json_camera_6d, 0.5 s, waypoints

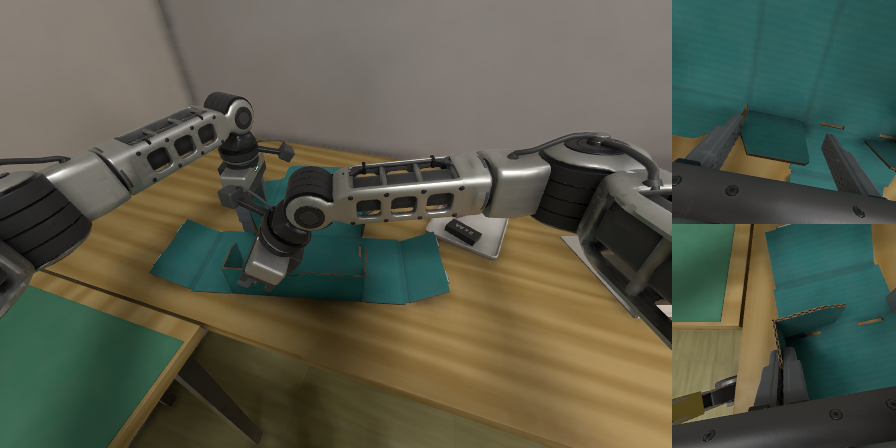R -148 89 447, -57 57 59, 7 -68 73, 3. L -176 -29 586, 0 73 68, -8 68 -73, 87. Base. Head -4 43. Camera 1242, 0 -73 -68
{"right": {"position": [-0.148, 0.089, 0.447], "rotation": [-0.819, -0.459, -0.345, 0.074, -0.681, 0.729], "gripper": 0.003}, "left": {"position": [-0.176, -0.029, 0.586], "rotation": [0.997, 0.053, -0.059, -0.079, 0.680, -0.729], "gripper": 0.087}, "base": [0.000, 0.000, 0.000], "head": [-0.068, 0.749]}

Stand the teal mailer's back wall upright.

{"right": {"position": [-0.148, 0.095, 0.455], "rotation": [-0.819, -0.462, -0.341, 0.078, -0.678, 0.731], "gripper": 0.000}, "left": {"position": [-0.182, -0.025, 0.550], "rotation": [0.997, 0.054, -0.055, -0.077, 0.657, -0.750], "gripper": 0.087}, "base": [0.000, 0.000, 0.000], "head": [-0.068, 0.749]}
